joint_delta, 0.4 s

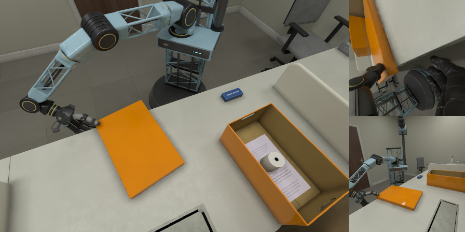R joints 23 76 -19 52 53 100 30, 777 -239 -11, -15 80 -58, 11 -57 -81, 114, tips 0 -70 176, 30 66 178, 0 66 178, -30 66 178. Torso joints 406. Camera 1024 318 793, -51 -18 -84, -36 93 2

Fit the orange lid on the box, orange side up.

R490438495653479448423485t500505501i500500500m500500500r500500500
